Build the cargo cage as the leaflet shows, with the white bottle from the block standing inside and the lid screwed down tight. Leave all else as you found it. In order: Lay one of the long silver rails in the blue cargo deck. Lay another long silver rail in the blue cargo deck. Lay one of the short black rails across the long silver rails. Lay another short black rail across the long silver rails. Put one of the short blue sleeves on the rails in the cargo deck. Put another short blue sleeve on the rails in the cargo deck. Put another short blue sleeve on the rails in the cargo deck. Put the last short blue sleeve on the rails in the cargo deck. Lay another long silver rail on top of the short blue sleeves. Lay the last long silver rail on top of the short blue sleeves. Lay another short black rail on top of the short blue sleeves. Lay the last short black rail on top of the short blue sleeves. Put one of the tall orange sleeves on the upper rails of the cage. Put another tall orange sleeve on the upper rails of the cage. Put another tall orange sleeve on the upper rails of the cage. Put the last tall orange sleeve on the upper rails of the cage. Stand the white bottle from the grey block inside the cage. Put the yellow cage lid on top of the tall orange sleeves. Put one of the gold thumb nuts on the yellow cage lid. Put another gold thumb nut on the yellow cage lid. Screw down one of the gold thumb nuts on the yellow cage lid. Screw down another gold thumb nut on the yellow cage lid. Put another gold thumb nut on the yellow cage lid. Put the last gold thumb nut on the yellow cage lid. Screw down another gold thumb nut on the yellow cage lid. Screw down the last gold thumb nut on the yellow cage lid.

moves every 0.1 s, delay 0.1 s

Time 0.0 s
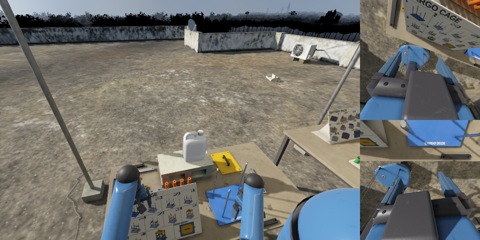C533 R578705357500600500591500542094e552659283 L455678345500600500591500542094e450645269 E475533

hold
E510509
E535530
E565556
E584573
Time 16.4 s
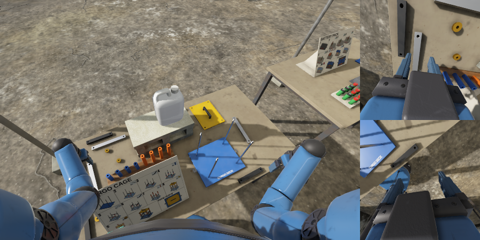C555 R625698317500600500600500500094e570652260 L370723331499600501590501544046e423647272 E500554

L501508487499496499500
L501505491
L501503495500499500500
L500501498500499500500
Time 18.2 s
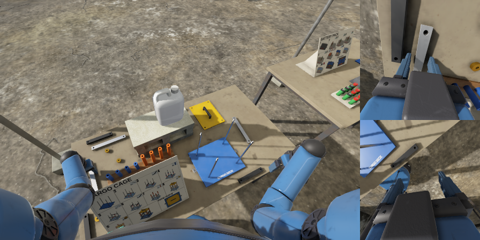C555 R625698317500600500600500500094e570652260 L371743326500600500587500549046e418644276 E500554

hold
hold
L500500500500500500460
L500500500500500500460
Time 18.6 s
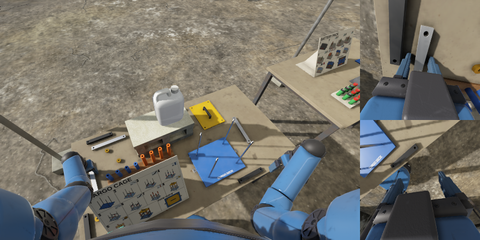C555 R625698317500600500600500500094e570652260 L371744326500600500587500549046e417643277 E500554

L500500500500500500460
L500500499500500500460
hold
hold
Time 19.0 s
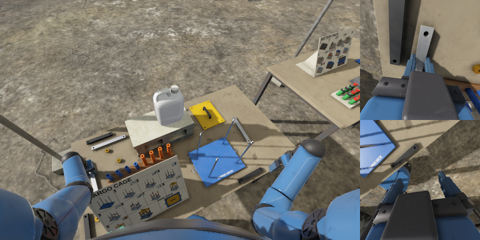C555 R625698317500600500600500500094e570652260 L371745326500600500587500549024e417643277 E500554

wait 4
L500490501
L500479501
L500470502
L500464506500501500500
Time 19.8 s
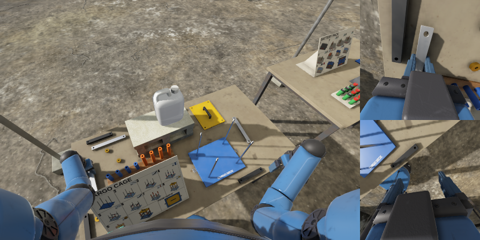C555 R625698317500600500600500500094e571652260 L371740326500600500587500549023e420645274 E500554

L498463517501504501500
L497465528501507501500
L498467535501508501500
L499469538502509502500
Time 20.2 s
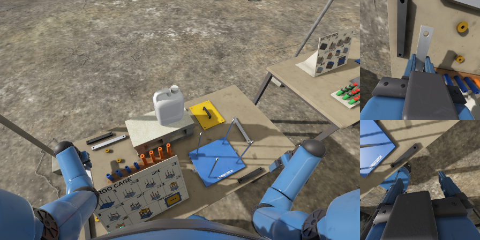C555 R625698317500600500600500500094e570652261 L370725333499600501590501544023e422646274 E500554

L501470539502510502500
L503469538502509501500
L505468537502509501500
L507467536502509502500
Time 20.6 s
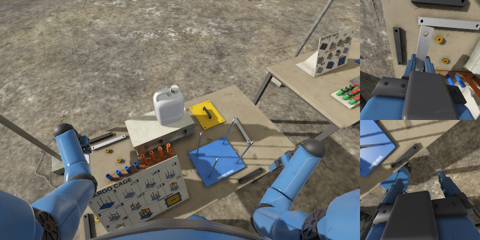C555 R625698317500600500600500500094e570652260 L371711350496600504595502531023e419641283 E500554

L509467535502509502500
L510467535502510501500
L511467535502510501500
L512467533502509502500
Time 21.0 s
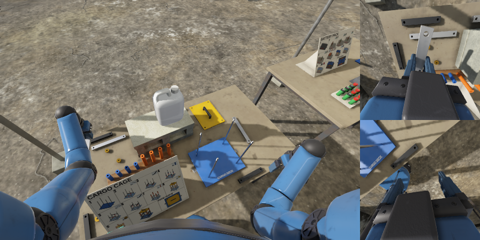C555 R625698317500600500600500500094e570652260 L374697366495600508599504517023e419635293 E500554

L513469529502508502500
L513471525502507501500
L511476520502506501500
L508482515501504501500
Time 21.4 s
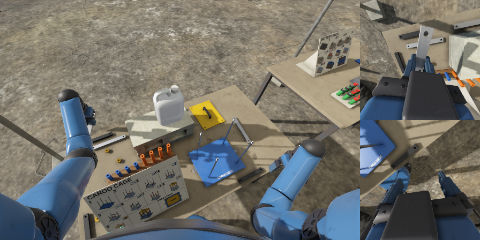C555 R625698317500600500600500500094e570652260 L380684379494599512600506505023e419629301 E500554

L504491507500502500500
hold
hold
L500499499
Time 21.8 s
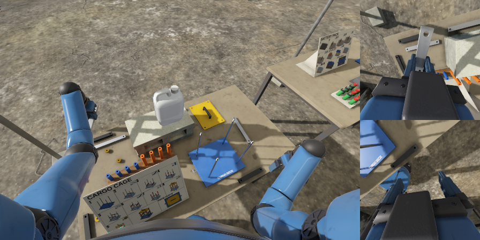C555 R625698317500600500600500500094e570652260 L382679383494599513600506500023e420627303 E500554

hold
hold
L501498499
hold
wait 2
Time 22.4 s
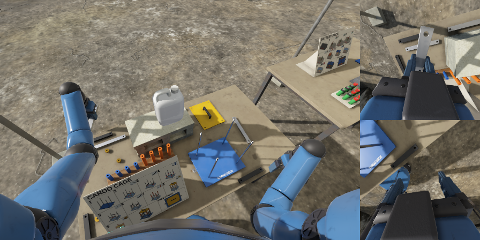C555 R625698317500600500600500500094e570652260 L382679383494599513600506501023e420627303 E500554

B499498500
B496493500
B492486500
B488478500
B484471500
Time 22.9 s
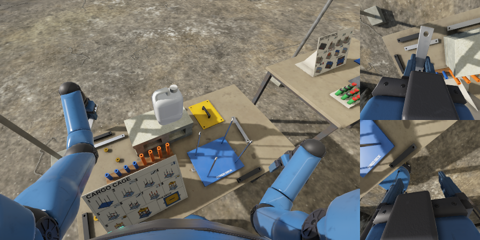C555 R626698317500600500600500500094e572652259 L383680383494599513600506501023e421627302 E500554

B481465500
B478461500
B477458500
B476457500
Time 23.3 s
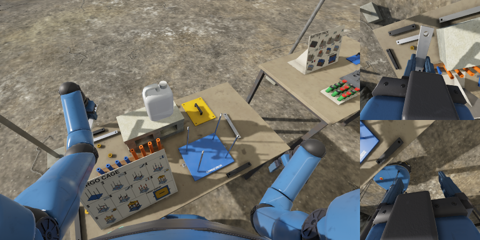C555 R625698317500600500600500500094e570652260 L382679383494599513600506501023e420627303 E500554

B476456500
B476456500
B477459500
B479463500
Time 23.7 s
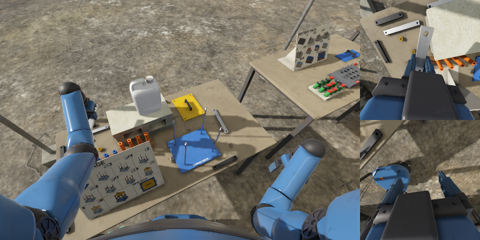C555 R625698317500600500600500500094e571652260 L382679383494599513600506501023e420627303 E500554

B482467500
B486473500
B489481500
B493488500
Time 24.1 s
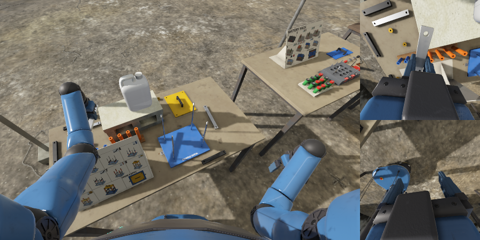C555 R625698318500600500600500500094e569652261 L382679383493599513600507501023e419627304 E500554

hold
hold
hold
hold
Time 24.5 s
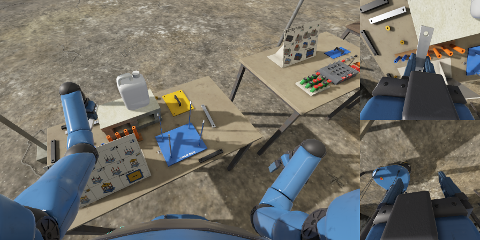C555 R625698317500600500600500500094e570652261 L382679383493599513600507501023e419627303 E500554

hold
hold
L501498499
hold
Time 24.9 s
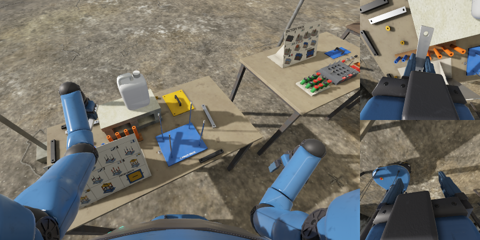C555 R625698317500600500600500500094e570652260 L382679383494599513600506501023e420627303 E500554

hold
hold
L509497500498503501500
L520495501495505501500
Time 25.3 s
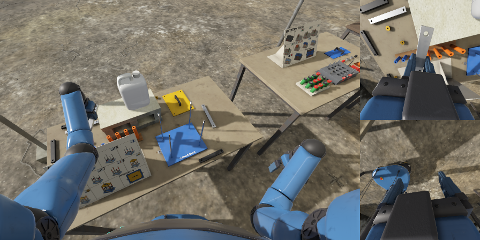C555 R625698317500600500600500500094e571652260 L382679383494599513600506501023e420627303 E500554

L527494501493507502500
L531492501492508503500
L536490500492510503500
L541488500492511503500
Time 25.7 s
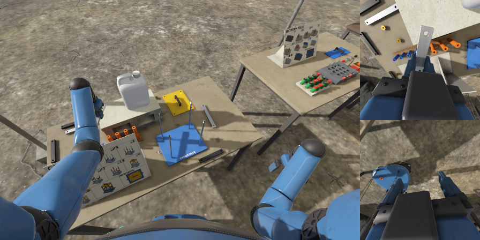C555 R625698317500600500600500500094e570652260 L393677384491600505599509490023e425627306 E500554

L544487499494511503500
L546485499496512502500
L549485499498511499500
L550486500500510497500
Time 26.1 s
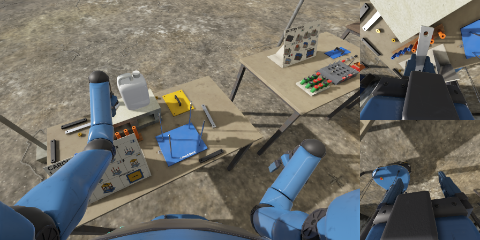C555 R625698317500600500600500500094e570652260 L412672384487599498595512472023e435628308 E500554

L550488501500510496500
L550489502498510495500
L550489503497509495500
L550489504497508496500
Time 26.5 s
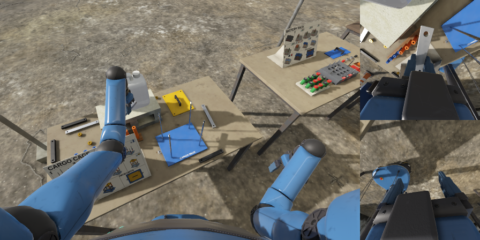C555 R625698317500600500600500500094e570652260 L434666384492600498590506457023e443629308 E500554

L549488506498507497500
L549487507500507498500
L549487506501506499500
L549487504501506500500
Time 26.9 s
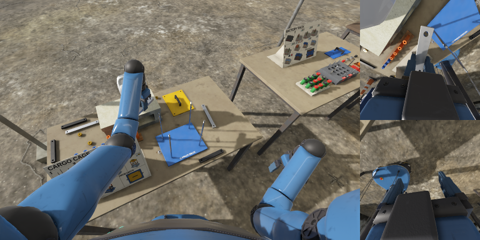C555 R625698317500600500600500500094e570652260 L456662387496600497585501447023e452625312 E500554

L549489499501507501500
L549494494501509501500
L548501491500512500500
L547506489499514499500
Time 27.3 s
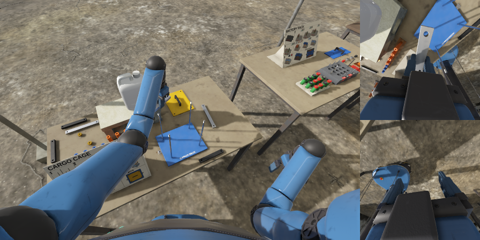C555 R625698317500600500600500500094e570652260 L478658387495600499578503438023e463622313 E500554

L546510490500515499500
L544512493501516498500
L539511493500514498500
L534509493500512498500
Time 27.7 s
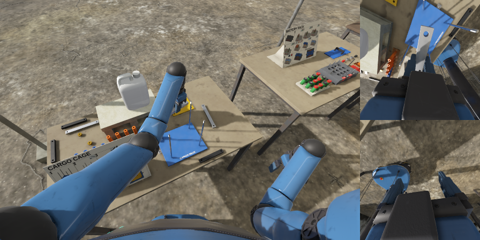C555 R625698317500600500600500500094e570652260 L498662383497600500562502422023e472622310 E500554

L529508493500511498500
L524507493500509498500
L519505494500506499500
L514504495500505500500
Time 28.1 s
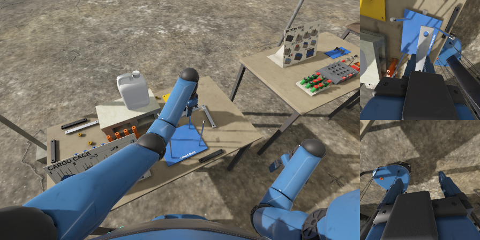C555 R625698317500600500600500500094e570652260 L511667380499600500548500412023e478621309 E500554

L509502496500504500500
L505500497
L502500499
hold
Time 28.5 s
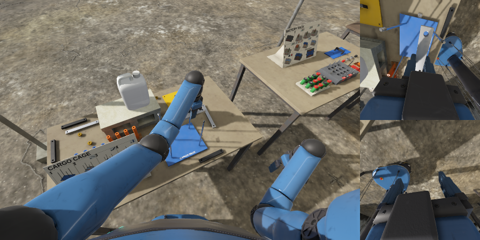C555 R625698317500600500600500500094e570652260 L516668378500600500543500410023e480620308 E500554

hold
hold
hold
L500499495
L501499490
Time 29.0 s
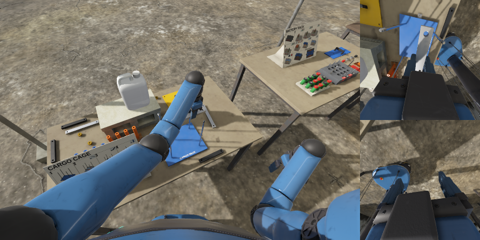C555 R625698317500600500600500500094e570652260 L516668378500600500543500410023e480620308 E500554

L502499485
L502499483
L503500482
L503499483
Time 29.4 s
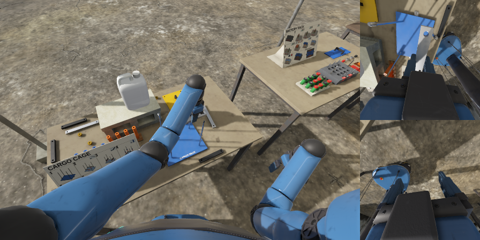C555 R625698317500600500600500500094e570652260 L517668372500600500543500410023e479625304 E500554

L502499486500501500500
L501500489
L501500493
L500500496
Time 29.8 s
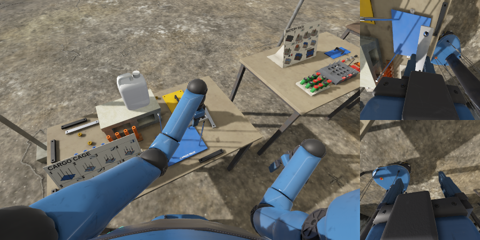C555 R625698317500600500600500500094e570652260 L518668366500600500543500410023e479629299 E500554

L500500498
L500500499
L500501500
L500502500
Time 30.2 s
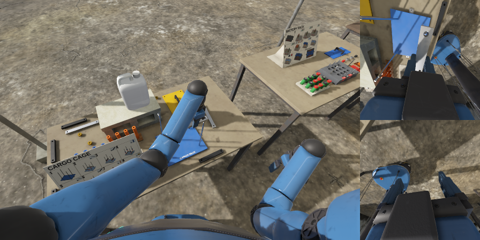C555 R625698317500600500600500500094e570652260 L518669366500600500543500410023e479630298 E500554

L500503500
L500504499
L500504499
L500503500
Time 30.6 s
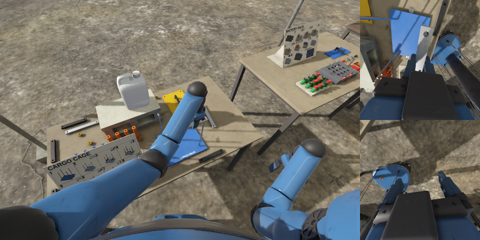C555 R625698317500600500600500500094e570652260 L518671366500600500543500410023e479630298 E500554

hold
hold
hold
L500504499
L500510499
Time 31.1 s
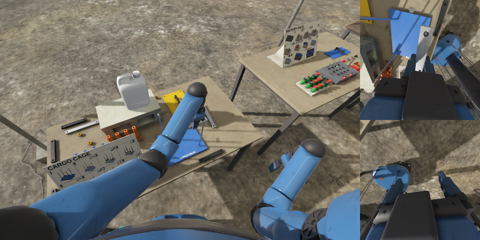C555 R625698317500600500600500500094e570652260 L518672366500600500543500410023e479630298 E500554

L499517499
L499522500
L500529500
L500534500
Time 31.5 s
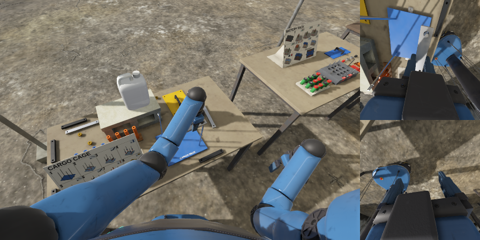C555 R625698317500600500600500500094e570652260 L518679366500600500543500410023e478631297 E500554

L500535500500500500500
L500534499
L500530499
L500524499
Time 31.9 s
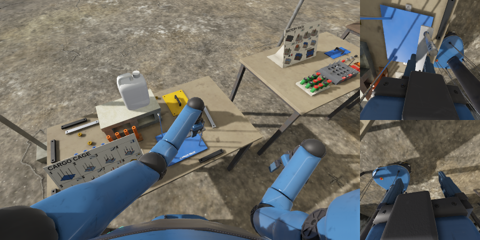C555 R625698317500600500600500500094e570652260 L518695366500600500543500410023e478631297 E500554

L500517500
L499512500
L499505499
hold
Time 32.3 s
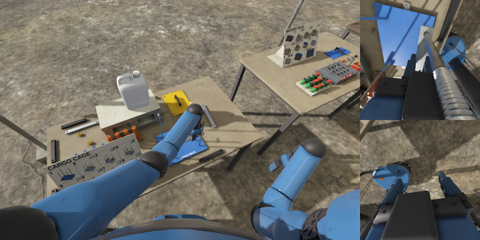C555 R625698317500600500600500500094e570652260 L518704366500600500543500410023e478630298 E500554

L500499500
hold
hold
hold
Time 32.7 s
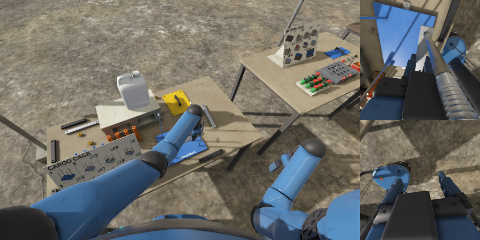C555 R625698317500600500600500500094e570652260 L518704366500600500543500410023e478630298 E500554

R500503500e500503500 L500502499e500504500
R500509500e500509500 L500508499e500510500
R500515499e500516500 L500515499e500516500
R500520500e500520500 L500520500e500519501
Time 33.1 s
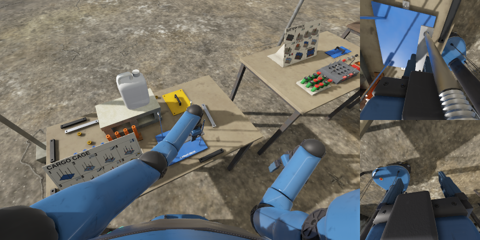C555 R625698317500600500600500500094e570651261 L518704366500600500543500410023e478630298 E500554

R500525500e499521499 L500525500e501520501
R500525500e499521499 L500524500e501519501
R500522499e500520500 L500520500e500520500
R500519499e500520500 L500518500e500520500
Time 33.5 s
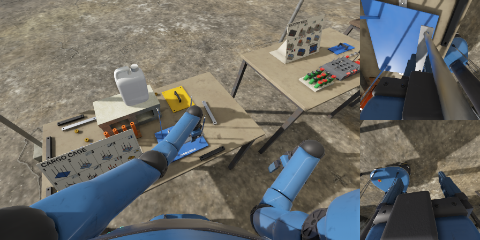C555 R625700317500600500600500500094e570651260 L518706365500600500543500410023e478629298 E500554

R500519500e500520500 L500519500e500520500
R500520500e500521500 L500519500e500520500
R500520500e500521500 L500518500e500521500
R500520500e500521500 L500519500e500521500
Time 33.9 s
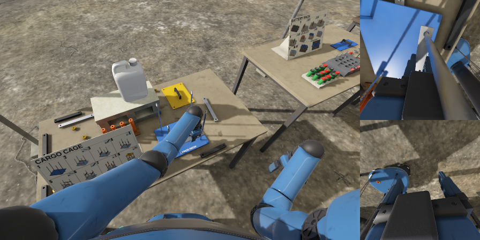C555 R625700317500600500600500500094e570651260 L518706366500600500543500410023e479629298 E500554

R500520500e500521500 L500520500e500521500
R499521499e500521500 L500521500e500521500
R499520499e500521500 L500520500e500521500
R500519500e500521500 L500518499e500522499
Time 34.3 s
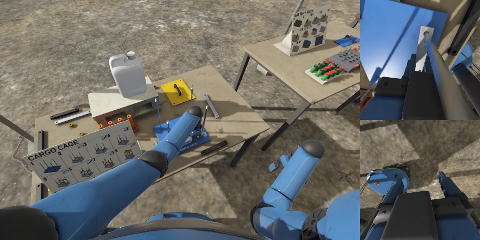C555 R625700317500600500600500500094e570652260 L518706366500600500543500410023e479630298 E500554

R500515500e501520501 L500514499e499522498
R500509500e501514501 L500508500e499516499
hold
hold
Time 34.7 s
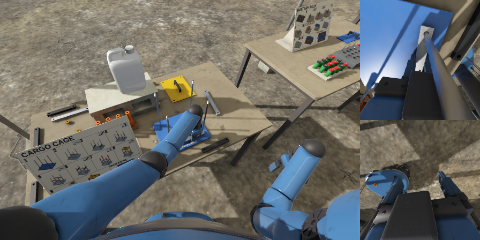C555 R625698317500600500600500500094e570651260 L518704366500600500543500410023e478630298 E500554

hold
hold
L500501499500500500517
hold
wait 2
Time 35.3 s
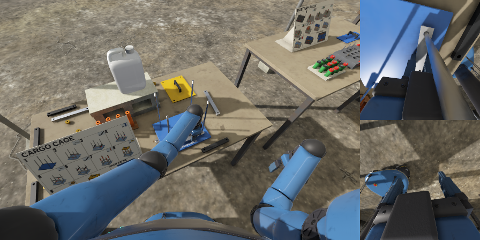C555 R625698317500600500600500500094e570652261 L518704366500600500543500410023e478630298 E500554

L500500500
hold
hold
L499491500
L500480500
